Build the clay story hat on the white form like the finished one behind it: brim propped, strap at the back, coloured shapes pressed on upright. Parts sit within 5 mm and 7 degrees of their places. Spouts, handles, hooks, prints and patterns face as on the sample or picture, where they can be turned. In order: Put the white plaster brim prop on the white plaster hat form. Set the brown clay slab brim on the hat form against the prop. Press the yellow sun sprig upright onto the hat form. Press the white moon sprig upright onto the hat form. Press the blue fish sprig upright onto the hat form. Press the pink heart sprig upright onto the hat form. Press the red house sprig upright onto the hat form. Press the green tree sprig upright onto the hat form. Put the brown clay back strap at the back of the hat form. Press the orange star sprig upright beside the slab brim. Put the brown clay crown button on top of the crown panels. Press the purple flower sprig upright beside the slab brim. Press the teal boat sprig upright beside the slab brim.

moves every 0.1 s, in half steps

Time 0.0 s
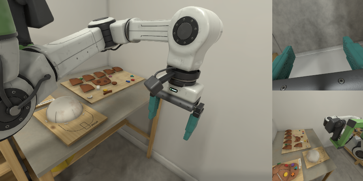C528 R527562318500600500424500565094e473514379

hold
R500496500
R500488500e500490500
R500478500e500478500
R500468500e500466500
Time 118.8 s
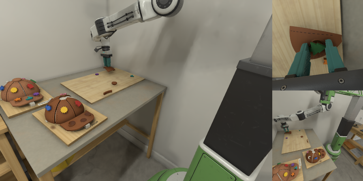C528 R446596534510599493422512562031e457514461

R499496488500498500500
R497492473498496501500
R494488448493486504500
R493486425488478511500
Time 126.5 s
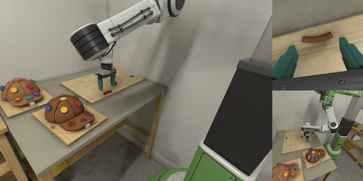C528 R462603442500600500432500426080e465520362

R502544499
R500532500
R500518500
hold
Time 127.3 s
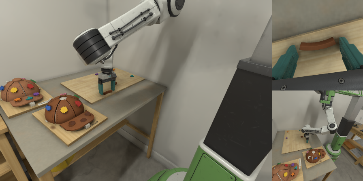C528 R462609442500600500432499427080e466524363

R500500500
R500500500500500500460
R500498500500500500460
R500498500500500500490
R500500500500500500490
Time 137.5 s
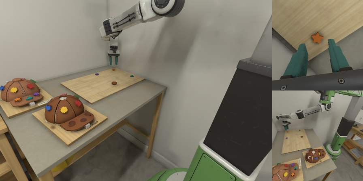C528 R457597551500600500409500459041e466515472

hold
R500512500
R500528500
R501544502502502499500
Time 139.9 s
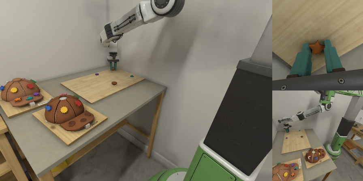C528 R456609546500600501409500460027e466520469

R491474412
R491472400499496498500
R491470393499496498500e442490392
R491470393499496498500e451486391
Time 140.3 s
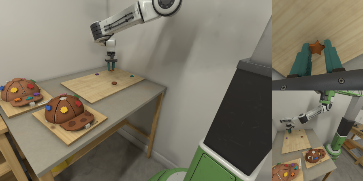C528 R454603526500600501410500457027e452519447

R491470393499496498500e460486394
R491472393497496499500e469486393
R489472394498496501500e476484393
R488472392500496500500e482482391
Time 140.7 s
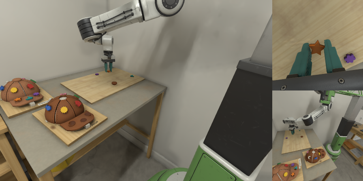C528 R452598504500600501411500455027e445516424

R488472392499496498500e490480391
R491474393499496498500e496480394
R491476393499496498500e503478394
R488476392500496500500
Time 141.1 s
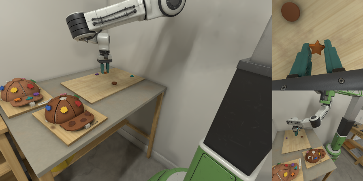C528 R450592481500600501412501452027e444512401

R488476392500496500500
R489478394498496501500
R491480393497496499500
R490480391499496498500e536466399
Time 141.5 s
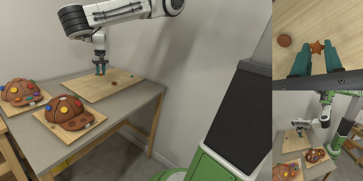C528 R448588458500600501414500450027e449507378

R490480391499496498500e542466402
R490482391500496500500e549462404
R491486393500496500500
R490486391500496500500
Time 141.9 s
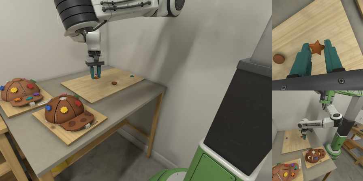C528 R446584435500600501415500447027e460499358

R490488391500496500500
R490490391500496500500
R490494391499496498500
R490496391499496498500
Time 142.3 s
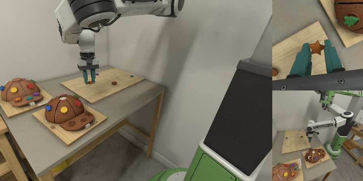C528 R444582415500600501416501445027e475493342

R490500391500496500500e571472448
R491502390498496501500
R491508390498496501500
R490514391500496500500
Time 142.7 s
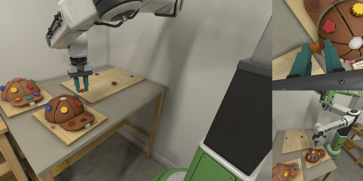C528 R442583389500600501418500442027e489489332

R489520394500494500500
R490526399
R492532409500496500500
R495534424
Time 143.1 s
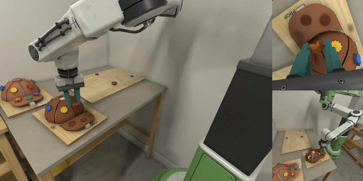C528 R440588368500600501420501440027e500491327

R495528450498498501500
R497518471e504506499
R498508487500500500500e500500500
hold
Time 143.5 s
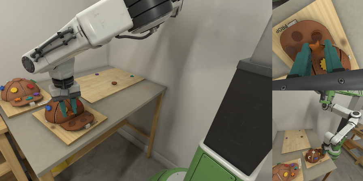C528 R439592360500600501421501439027e503493327

hold
hold
hold
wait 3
R501512502
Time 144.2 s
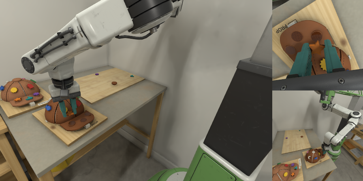C528 R439593360500600501421501439027e503493327

R501526502
R501540502
R503548501498498501500
R502542499
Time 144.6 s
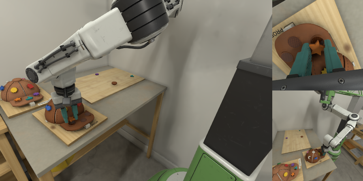C528 R439601361500600501421500439027e502498328

R500530500500500500500
R500522500
R501518502
R501524502
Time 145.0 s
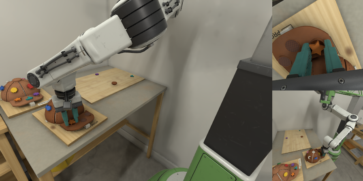C528 R439604360500600500421501439027e501501329

R499526503
R499516503
R499502503e497496499
R499490503
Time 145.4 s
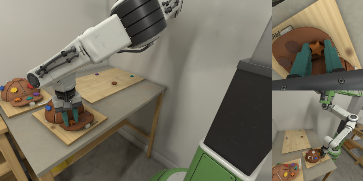C528 R439604360500600500421501439027e501501329

R498478504
R500478500
hold
hold
hold
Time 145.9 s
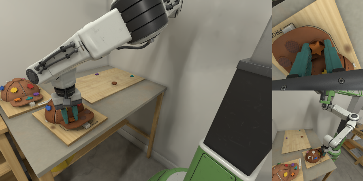C528 R439601361500600500421500439027e502499328

R500506500
R500512500
R501516502
R500514500
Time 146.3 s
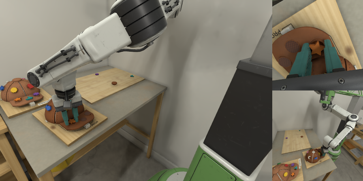C528 R439604361500600501421500439027e501500329

R500508500
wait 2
R500504500500500500510
R500504500500500500507
hold
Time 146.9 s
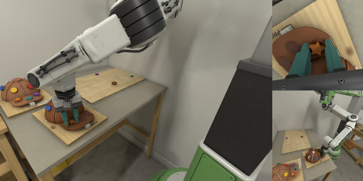C528 R439604361501600500421501439034e501501329

hold
R501494502
R500484500
R501468504500500500517
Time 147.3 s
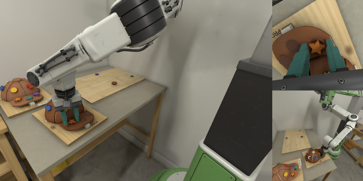C528 R439602361500600501421501439034e501500329

R503450512500502500500
R508432526500506500500e503450491
R511418541500510500500e497438492
R516416559500512500500
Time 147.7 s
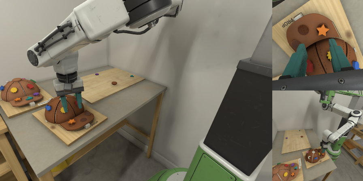C528 R441587367500600500418500443049e501491327

R520428576500512500500
R523442588500512500500
R526460596500512500500
R526476603500512500500
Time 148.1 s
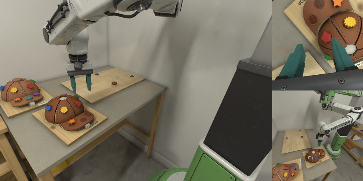C528 R446576386500600500413500450051e496483328

R527488605502512499500e436500531
R528500606502512499500
R528508606500512500500
R528516606500512500500
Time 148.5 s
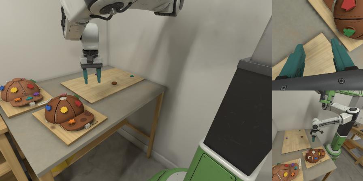C528 R452577409500600500409500458051e482486336

R527520605500512500500
R528526602500512500500
R529528604500512500500
R528530602500512500500
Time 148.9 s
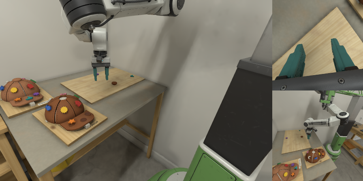C528 R457582428500600500406500465051e466496350

R526532600500512500500e433548591
R526534600500512500500
R528534602500512500500
R526532603500512500500
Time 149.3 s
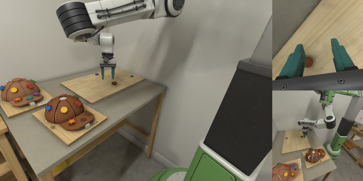C528 R463590452500600500403500475051e453506371

R528532602502512499500
R525528594503512501500
R522522584501510502500
R519514567500508500500
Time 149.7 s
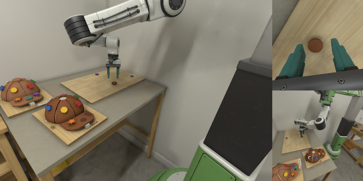C528 R468595471500600500402500482051e448515391

R511506545
R507502524500502500500
hold
hold
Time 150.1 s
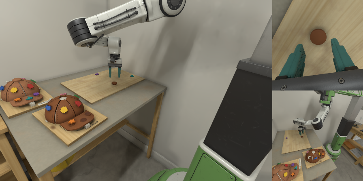C528 R469596475500600499401500484051e447517399

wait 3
R499498498
hold
hold
R500500500
hold
hold
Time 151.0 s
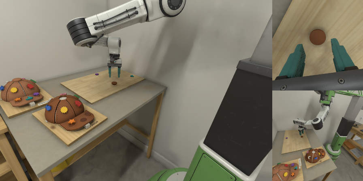C528 R469596475500600500401500484051e447517398

R500512500e501502502
R502526499e502506503
R502542499501502502500
R502550499
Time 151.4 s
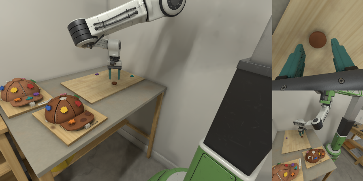C528 R469601475500600500401500484051e447519399

R499544498
R500532500
R500518500
hold
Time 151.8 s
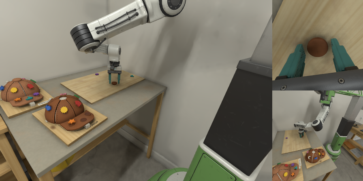C528 R469608475499600500401499485051e449523399

hold
R500498500500500500460
R500498500500500500460
R500500500500500500460
R500500500500500500460
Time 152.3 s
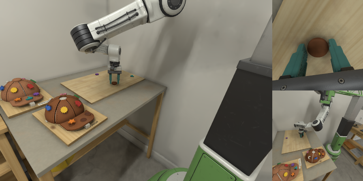C528 R469608475499600500401499485039e449523399

R500500500500500500461
hold
hold
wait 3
R495496489
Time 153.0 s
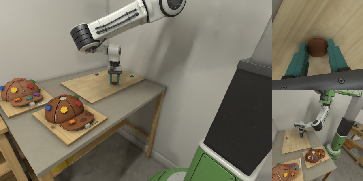C528 R469608475499600500401499485038e449523399

R489490476
R478480457502498499500
R470472441
R458464422500498500500
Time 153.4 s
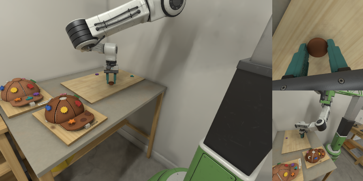C528 R464604465500600501401500484038e450518390

R453462411498496501500
R451460405e518442408
R451462405499496498500e523440412
R450462408499496498500e530442415
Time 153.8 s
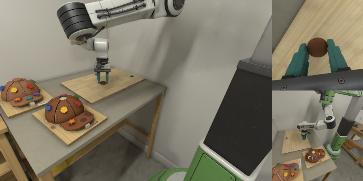C528 R453596445500600500402500481038e453507371

R449462406500496500500e538446417
R449462406e541448424
R451464405500496500500e544452432
R451466405e545454438
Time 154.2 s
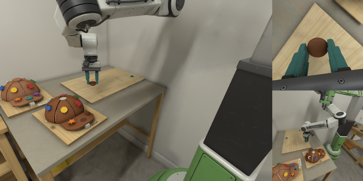C528 R443588425500600500402500478038e462496354

R450466404500496500500e547458444
R448466405500496500500e548462449
R448468405498496501500e546468454
R448470405498496501500e544474461
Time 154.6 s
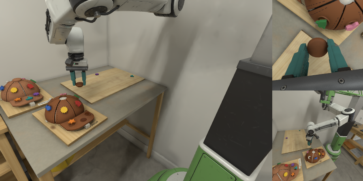C528 R433582408500600500403500476038e472488343

R449474406500496500500e540476466
R454480413500496500500e530484477
R460484426e524490482
R472490447e515496490
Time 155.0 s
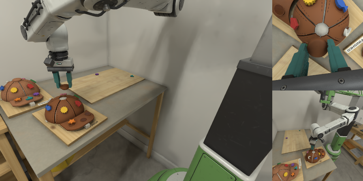C528 R423577388500600500403500474038e479484338

R482498466500498500500e510504493
R492496484e503496498
hold
hold
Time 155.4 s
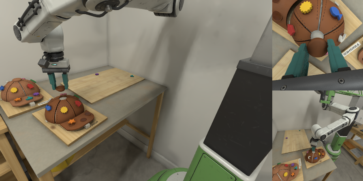C528 R421577385500600501404500473038e480484337

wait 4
R501500502
hold
hold
hold
R500506500
R502516499
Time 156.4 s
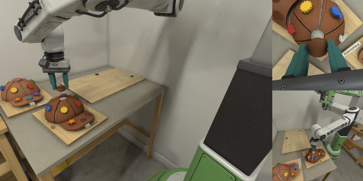C528 R421577385500600500404500473038e480485337

R502532499498500501500
R500540500
R498538501
R500530500
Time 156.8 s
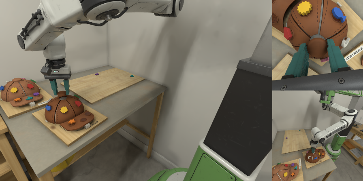C528 R421585385499600500404499473038e479490338

R502520499
R500514500
hold
hold
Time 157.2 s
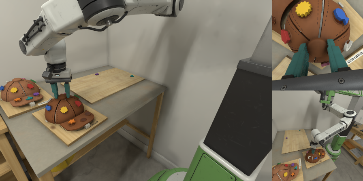C528 R421588385499600500404499473038e479492339

R500500500
hold
hold
R500500500500500500512
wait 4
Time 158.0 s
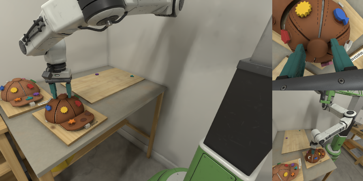C528 R421588385499600500404499473050e479492339

hold
R500494500
R500484500
R501476509500500500489e497482499
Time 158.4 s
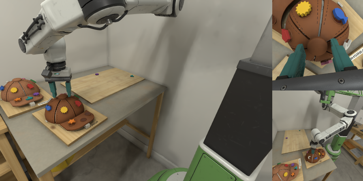C528 R421586385499600500404499473050e479491338

R503474522e491478504
R503478544500504500500e477486516
R503484573500506500500e463494527
R505492593500508500500e452498537
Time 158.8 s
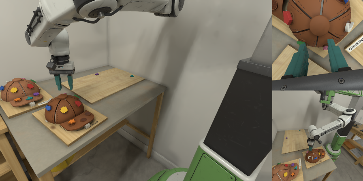C528 R422582397499600500403499476039e474488341

R507496606500510500500e445502547
R506502609500510500500e441512556
R505508612500510500500e440518565
R505512612500510500500e442518568
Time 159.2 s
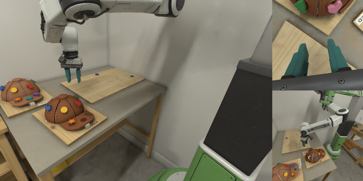C528 R423583417499600500402499482039e462490353

R505512612500510500500e444518574
R504514610500510500500e447520579
R506516609500510500500e452524583
R506518609500510500500e455522588
